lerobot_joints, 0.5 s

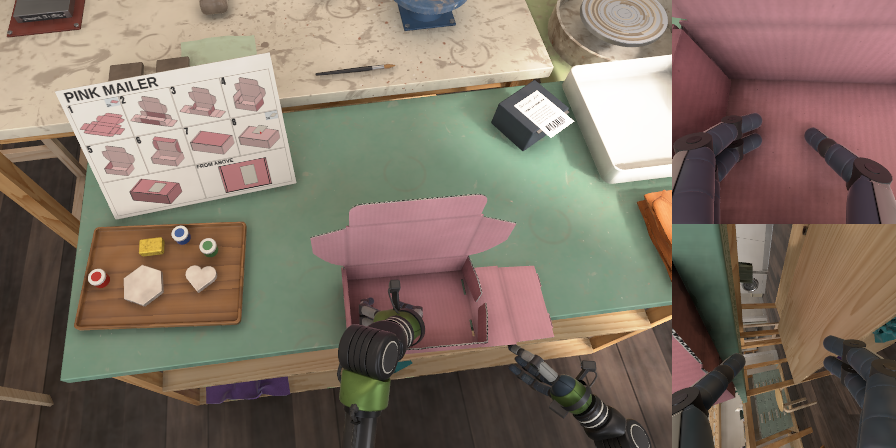R joints 34 -15 82 113 -85 58, 461 -207 787, 74 57 -35, -21 -30 -93, 80, tips 0 -49 145, 12 48 146, -12 48 147. L joints -15 5 110 29 -79 92, 579 58 883, 55 5 -83, -6 -99 -10, 43, tips 0 30 146, 12 -30 146, -12 -30 147. Torso joints 597. Base. Camera 318 165 1828, 44 -3 -90, -12 -99 -3
{"right_j1.pos": 33.7, "right_j2.pos": -14.7, "right_j3.pos": 82.0, "right_j4.pos": 113.1, "right_j5.pos": -84.5, "right_j6.pos": 57.7, "right_grip.pos": 63, "right_thumb_x.pos": 0.0, "right_thumb_y.pos": -48.9, "right_thumb_z.pos": 145.4, "right_index_x.pos": 11.5, "right_index_y.pos": 47.5, "right_index_z.pos": 146.1, "right_middle_x.pos": -11.5, "right_middle_y.pos": 48.4, "right_middle_z.pos": 146.5, "left_j1.pos": -15.1, "left_j2.pos": 4.6, "left_j3.pos": 109.7, "left_j4.pos": 29.3, "left_j5.pos": -78.8, "left_j6.pos": 91.8, "left_grip.pos": 34, "left_thumb_x.pos": 0.0, "left_thumb_y.pos": 29.9, "left_thumb_z.pos": 145.8, "left_index_x.pos": 11.5, "left_index_y.pos": -30.4, "left_index_z.pos": 146.4, "left_middle_x.pos": -11.5, "left_middle_y.pos": -29.9, "left_middle_z.pos": 146.8, "t1.pos": 597.0, "forward.pos": 0.0, "left.pos": 0.0, "turn_left.pos": 0.0}

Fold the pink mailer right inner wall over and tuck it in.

{"right_j1.pos": 31.8, "right_j2.pos": -13.1, "right_j3.pos": 81.0, "right_j4.pos": 113.7, "right_j5.pos": -82.8, "right_j6.pos": 57.4, "right_grip.pos": 63, "right_thumb_x.pos": 0.0, "right_thumb_y.pos": -48.7, "right_thumb_z.pos": 145.2, "right_index_x.pos": 11.5, "right_index_y.pos": 47.9, "right_index_z.pos": 146.0, "right_middle_x.pos": -11.5, "right_middle_y.pos": 48.1, "right_middle_z.pos": 145.8, "left_j1.pos": -15.1, "left_j2.pos": 4.5, "left_j3.pos": 107.6, "left_j4.pos": 29.2, "left_j5.pos": -77.9, "left_j6.pos": 91.4, "left_grip.pos": 44, "left_thumb_x.pos": 0.0, "left_thumb_y.pos": 41.4, "left_thumb_z.pos": 147.3, "left_index_x.pos": 11.5, "left_index_y.pos": -30.1, "left_index_z.pos": 146.3, "left_middle_x.pos": -11.5, "left_middle_y.pos": -31.5, "left_middle_z.pos": 147.6, "t1.pos": 595.8, "forward.pos": 0.0, "left.pos": -0.1, "turn_left.pos": 0.0}
